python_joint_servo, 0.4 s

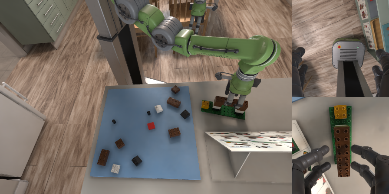R joints 11 36 15 52 134 129 27, 633 -299 971, 0 1 -100, -10 99 1, 39, tips 19 -28 146, 18 28 146, -18 28 146, -18 -28 146. L joints -15 -48 82 76 125 142 -130, 370 118 987, 0 0 -100, 0 -100 0, 126, tips 18 74 147, 18 -74 147, -18 -74 147, -18 74 147. Torso joints 816. Base. Camera 526 -744 1565, -33 46 -83, 90 42 -13
right.servo_j([0.186, 0.635, 0.255, 0.912, 2.337, 2.256, 0.473])
right.gripper.move(0.039)
right.move_thumb(0.019, -0.028, 0.146)
right.move_index(0.018, 0.028, 0.146)
right.move_middle(-0.018, 0.028, 0.146)
right.move_ring(-0.018, -0.028, 0.146)
left.servo_j([-0.269, -0.835, 1.427, 1.326, 2.175, 2.477, -2.268])
left.gripper.move(0.126)
left.move_thumb(0.018, 0.074, 0.147)
left.move_index(0.018, -0.074, 0.147)
left.move_middle(-0.018, -0.074, 0.147)
left.move_ring(-0.018, 0.074, 0.147)
torso.move(0.816)
base.move(0.000, 0.000, 0.000)

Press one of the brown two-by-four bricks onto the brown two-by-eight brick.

right.servo_j([0.315, 0.435, 0.424, 1.055, 2.183, 2.475, 0.359])
right.move_ring(-0.018, -0.027, 0.146)
